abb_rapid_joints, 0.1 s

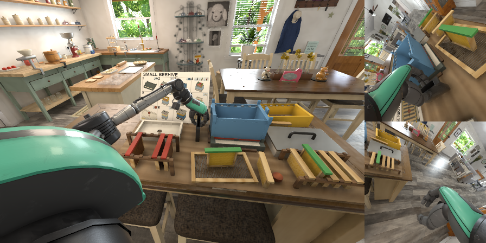R joints 29 76 19 115 81 -104 21, 382 -405 1271, -1 0 -100, 100 0 -1, 28, tips 15 26 124, 24 68 126, 6 68 125, -10 40 66, -21 39 60. L joints 45 62 -31 75 91 -69 -59, 549 426 1016, 14 11 -98, -61 80 0, 16, tips 15 -32 124, 24 -62 125, 7 -63 125, -10 -40 60, -21 -39 54. Torso joints 342. Base. Head 45 32. Camera 82 63 1419, 58 59 -55, 70 -71 -3
T_ROB_R: MoveAbsJ [29.4,75.9,18.7,115.5,81.0,-103.8,21.1], vmax, fine, tool0;
T_ROB_R: g_MoveTo 27.8;
T_ROB_R: Set_thumb [15.1,25.6,124.1];
T_ROB_R: Set_index [23.7,68.3,125.5];
T_ROB_R: Set_middle [6.1,68.5,125.2];
T_ROB_R: Set_ring [-9.8,39.9,65.9];
T_ROB_R: Set_little [-21.1,38.7,59.9];
T_ROB_L: MoveAbsJ [45.4,61.8,-31.1,74.8,90.8,-69.3,-58.5], vmax, fine, tool0;
T_ROB_L: g_MoveTo 15.7;
T_ROB_L: Set_thumb [15.1,-31.6,123.8];
T_ROB_L: Set_index [23.8,-61.9,125.1];
T_ROB_L: Set_middle [6.5,-62.7,124.6];
T_ROB_L: Set_ring [-9.6,-39.9,60.3];
T_ROB_L: Set_little [-20.8,-39.2,54.4];
Set_torso [342.1];
Set_base [0.0,0.0,0.0];
Set_head [44.5,32.0];

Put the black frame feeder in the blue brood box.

T_ROB_R: MoveAbsJ [29.3,75.9,18.9,115.5,81.0,-103.9,21.1], vmax, fine, tool0;
T_ROB_R: g_MoveTo 28.3;
T_ROB_R: Set_thumb [14.4,25.0,124.1];
T_ROB_R: Set_index [23.6,67.4,125.4];
T_ROB_R: Set_middle [6.0,67.7,125.2];
T_ROB_R: Set_ring [-9.8,39.9,65.4];
T_ROB_R: Set_little [-20.8,38.6,59.9];
T_ROB_L: MoveAbsJ [46.4,62.0,-30.9,75.2,90.7,-70.5,-57.9], vmax, fine, tool0;
T_ROB_L: g_MoveTo 1.1;
T_ROB_L: Set_thumb [16.1,-42.9,120.9];
T_ROB_L: Set_index [22.8,-55.2,123.2];
T_ROB_L: Set_middle [6.2,-58.4,123.3];
T_ROB_L: Set_ring [-9.6,-39.9,57.8];
T_ROB_L: Set_little [-20.6,-39.2,53.4];
Set_base [-0.1,-0.1,0.0];
